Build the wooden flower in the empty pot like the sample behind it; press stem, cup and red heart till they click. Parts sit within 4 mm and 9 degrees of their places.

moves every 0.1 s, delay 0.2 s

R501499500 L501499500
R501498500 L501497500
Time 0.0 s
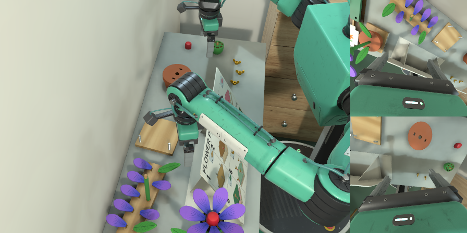C550 R529720516500600500487500599110e550680606 L508715402501600500487500599110e579671343

R501493500e499494499 L501493500e498494501
R501486500e499487499 L501486501e498487501
R502480500e499481499 L502480501e498481501
R502476500e499479499 L502476500e498479501
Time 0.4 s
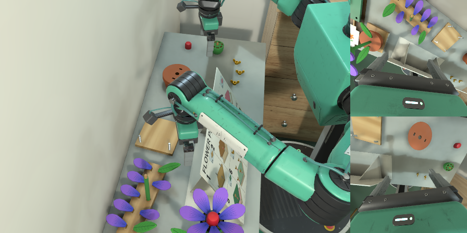C550 R529719516500600500487500599110e550679606 L508714402501600500487500599110e579670343

R501471500e499476499 L501471500e498476502
R501472500e499476499 L501472500e498476502
R501476500e499477499 L501475500e498477502
R501478500e499479499 L501478500e498479501
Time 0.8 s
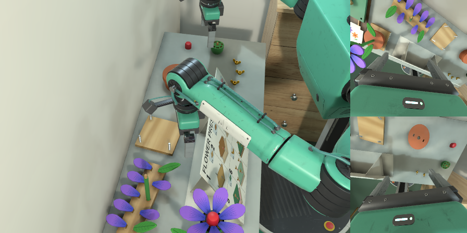C550 R529708516500600500487500599110e550670606 L508702402501600500487500599110e579661343

R501478500e499479499 L501478500e498479501
R501477500e499479499 L501477500e498479501
R502477501e499479499 L502477500e498479501
R502477501e499478499 L502476500e498478501
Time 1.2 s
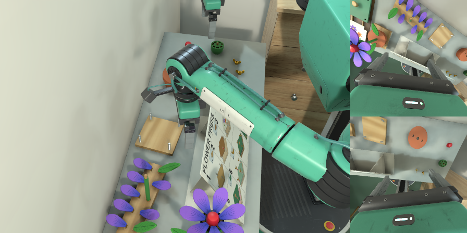C550 R529700516500600500487500599110e550660606 L508694402501600500487500599110e579652343

R501476500e499477499 L501476500e498477501
R501476500e499477499 L501476500e498477502
R501476500e499478499 L501477501e498478502
R501478500e499480499 L501478501e498479501
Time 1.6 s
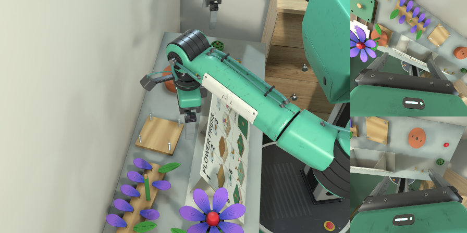C550 R529689516500600500487500599110e551651606 L508683402501600500487500599110e579642343

R501480500e499480499 L501480500e498480501
R501485500e499482500 L502484500e498482500
R502491500e499489500 L502490500e498488500
R502496500
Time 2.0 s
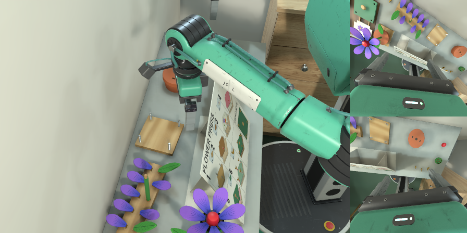C550 R529680516500600500487500599110e550642606 L508675402501600500487500599110e579633343

hold
hold
hold
hold
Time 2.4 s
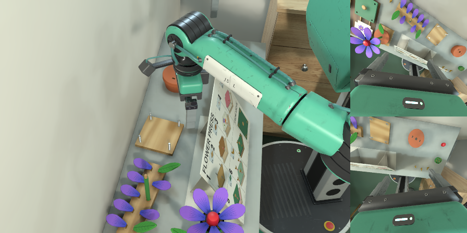C550 R529679516500600500487500599110e550639606 L508674402501600500487500599110e579630343

B501502500
B503509500
B506520500
R500499497 B510533500
B514543500
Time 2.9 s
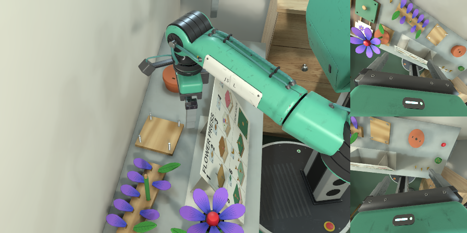C550 R529679516500600499487500599110e550639605 L508673402501600500487500599110e579630342

B517552500
B519558500
B520562499
B520564499
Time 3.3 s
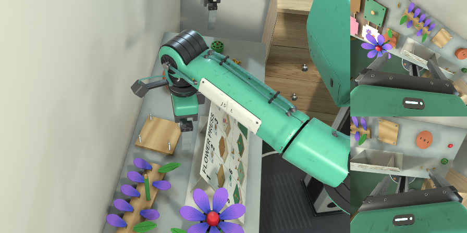C550 R525679498500600500487500599110e547639587 L505673384501600500487500599110e576630324

B520564500
B520562500
B518558500
B516552500
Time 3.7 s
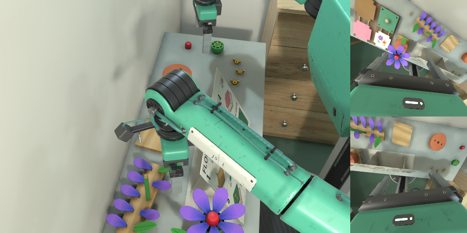C550 R520679471500600500487500599110e542639561 L499673357501600500488500599110e571630298

B513543500
B511532500
B507521500
B503510500
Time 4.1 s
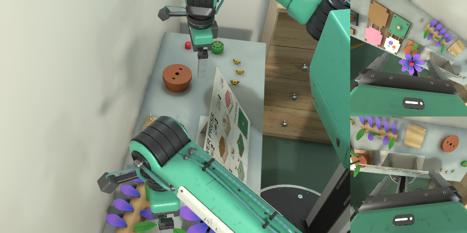C550 R517679449500600500487500599110e538639538 L496674335501600501488500599110e567630275

hold
hold
hold
hold
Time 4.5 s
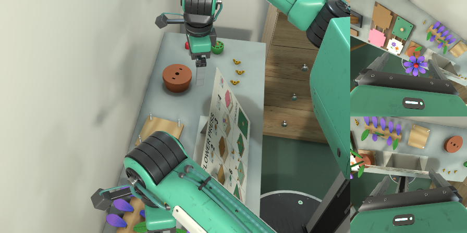C550 R515679442500600500487500599110e538639533 L494673328501600500488500599110e566630269

hold
R500506498500506500500
R499513498500513500494
R497520495500526500500
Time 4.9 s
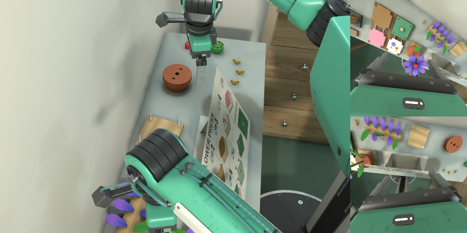C550 R515679443500600500487500599110e537639532 L494673328501600500488500599110e566630269

R494523492500538500485
R491526489500547500500e491503490
R490527487500552501491e490502488
R491527487500555501500e489503486
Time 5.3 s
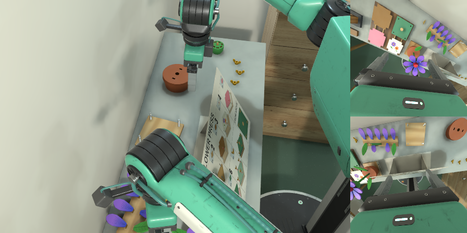C550 R514687441500600500522500598094e535641531 L495673329501600500488500599110e566630269

R491529488500556500490e489506488
R491531488500556500500
R491533488500556501491
R490535488500555501500
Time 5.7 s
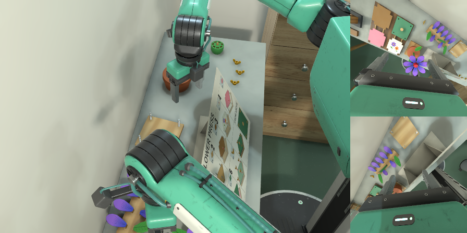C550 R509699435500600500584500555075e531642526 L494673328501600500488500599110e566630269

R490536488500555501492e488513485
R491537487500556500500e488512484
R491538487500556501494
R491540487500555501500
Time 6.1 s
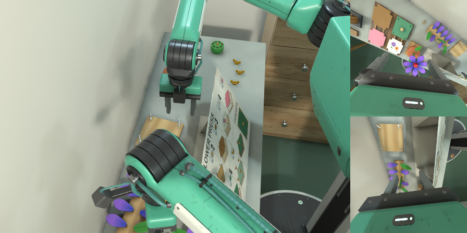C550 R505714430500600500598500479058e526647520 L494673328501600500488500599110e566630269

R491542488500555501500
R490544489500556501500
R491546488500555501500e490525481 Le498501501
R492548489500550501500e491525480
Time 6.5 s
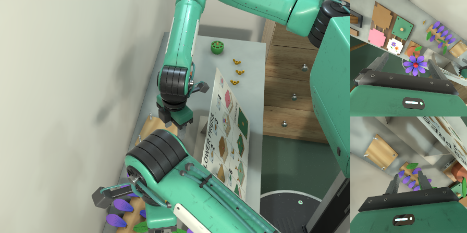C550 R500731424500600500553500415052e521655513 L494673328501600500488500599110e566630269

R493548491500543501500
R496541494500530501500
R498530497500517501500
R500519499499508501500
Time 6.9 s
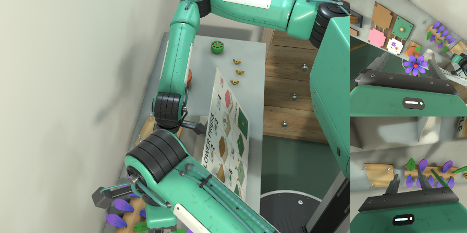C550 R497751420500600500484500401052e518666506 L494673328501600500488500599110e566630269

R501510500499503500500
R501504501
hold
hold
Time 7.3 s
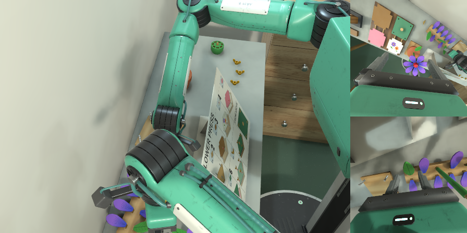C550 R496760419500600500468500405052e518672504 L494673328501600500488500599110e566630269

hold
hold
hold
R502498501
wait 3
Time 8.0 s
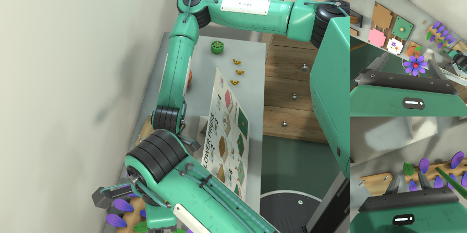C550 R496761419500600500468500405052e518672504 L494673328501600500488500599110e566630269

R502507498
R504515497
R504520497501500501500
R502518499
R501513500
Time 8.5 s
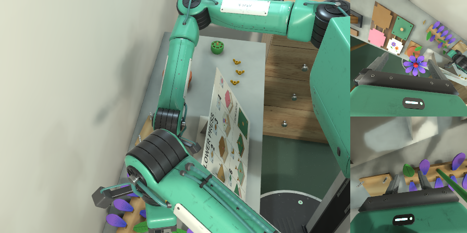C550 R497764418500600500468500405052e518674503 L494673328501600500488500599110e566630269

R501508501
R501503501
hold
hold
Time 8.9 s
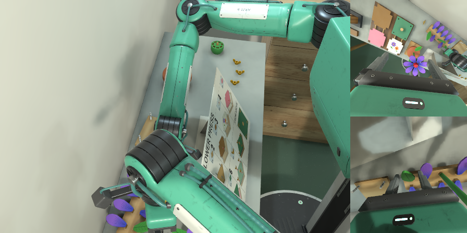C550 R497770418499600501468500405052e517677501 L494673328501600500488500599110e566630269

R501499500500500500460
R501499500500500500460
R501499501500500500460
hold
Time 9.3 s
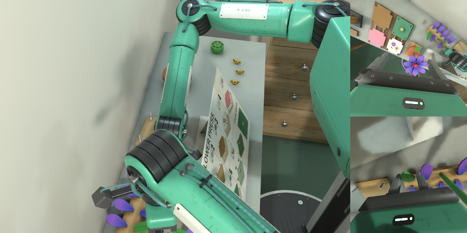C550 R497770418499600501468500405035e517677501 L494673328501600500488500599110e566630269

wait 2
R501492500
R501484500
R501475501e499485503
R502470504500498500500e500483506
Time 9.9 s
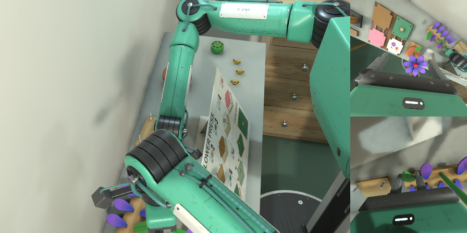C550 R497768418499600500468500405034e517677501 L494673328501600500488500599110e566630269

R504466517499493499500e505479518
R506466533499488499500
R507470550500483499500
R508477561500479499500
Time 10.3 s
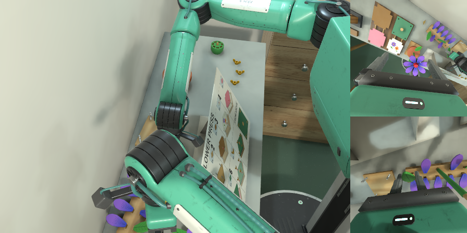C550 R498756422500600500474500403034e518670505 L494673328501600500488500599110e566630269

R509484567500477499500
R509490568500477499500
R509495568500477499500e541491548
R509499568501477499500
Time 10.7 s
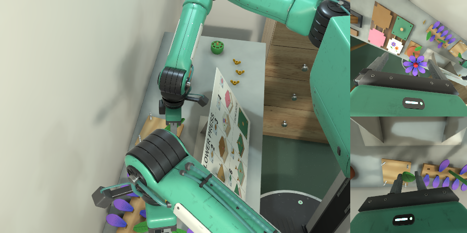C550 R501747447500600500504500400034e530662527 L494673329501600500488500599110e566630269

R509501568501477499500
R509502568501478499500
R508502568500478499500
R508503568501478499500
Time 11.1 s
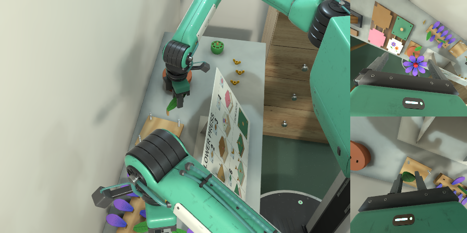C550 R504747476501600501536500407034e550660547 L494673329501600500488500599110e566630269

R509502568501478499500
R508501567501479499500
R508498567501479499500
R508497567501478500500
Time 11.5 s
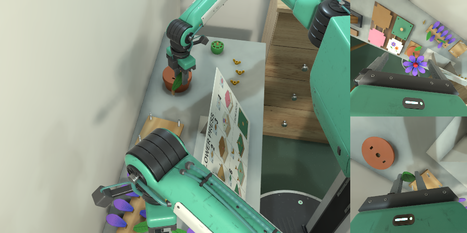C550 R507748505502600502563500422034e571661559 L494673329501600500488500599110e566630269

R508497566501478500500
R508499561501480500500
R506503548501484500500
R504508533501489500500
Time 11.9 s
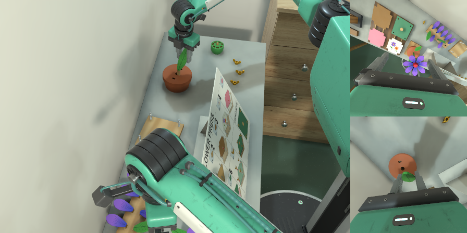C550 R510748533502600503583500445034e588662565 L494673329501600500488500599110e566630269

R502510516501494500500
R502509505
hold
hold
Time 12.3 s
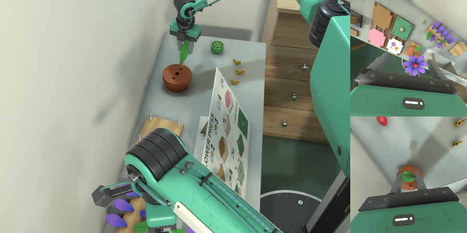C550 R511751545502600504590500457034e594662566 L494673329501600500488500599110e565630269

hold
R501499499
hold
R500503503499502500500
R499505507499503501500
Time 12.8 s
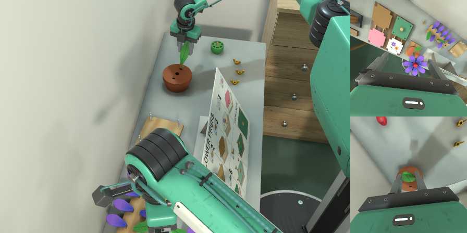C550 R511752545502600505590500457034e594662566 L494673329501600500488500599110e565630269

R500506506
R501506502
R501508499500500500500 L502499499
R501510499
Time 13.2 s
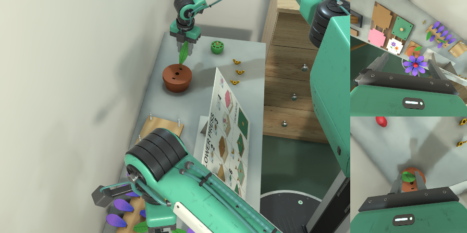C550 R511755547501600503589500454034e594662566 L494673329501600500488500599110e565630269

R501511499
R501511499
R501506499
hold
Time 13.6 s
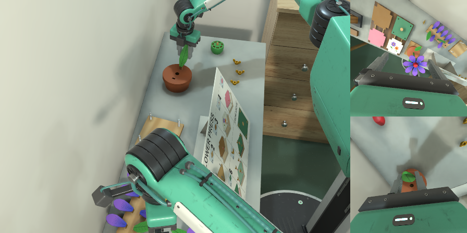C550 R511760547502600503589500454034e592662565 L494673329501600500488500599110e566630269

hold
R501500499500500500518
hold
hold
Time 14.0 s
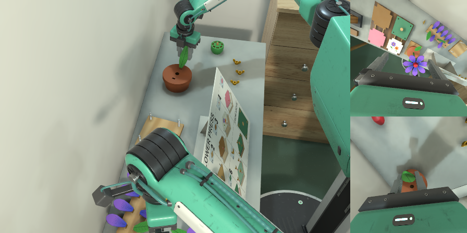C550 R511761547501600503589501454035e591663565 L495673329501600500488500599110e566630269

hold
R501493499
R501483499
R501478496500501500500
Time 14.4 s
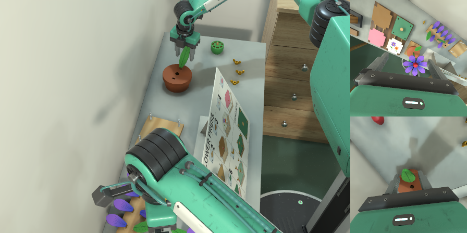C550 R511761547501600503589500454052e591663565 L494673329501600500488500599110e566630269

R501480490500503500500
R498485475500506500500
R496489457500511500500
R495492441500515500500
